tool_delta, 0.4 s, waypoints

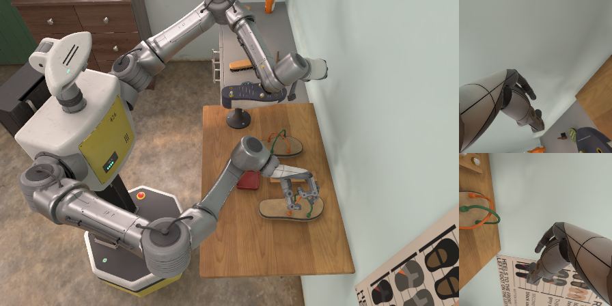R 217 850 419, 34 56 -76, 94 -11 34, 13, tips 16 30 122, 18 71 123, 7 47 80, -11 44 71. L 278 782 900, -5 71 70, -99 4 -11, 13, tips 16 -30 122, 18 -72 124, 7 -47 80, -11 -43 71. Base. Camera 1063, 0 81 58, 100 0 0

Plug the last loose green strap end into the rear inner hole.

R603499473472488483499t500500500i500500501m500500500r500500499 L485496504498500499499t500500500i500500500m500500500r500500499 B500500500
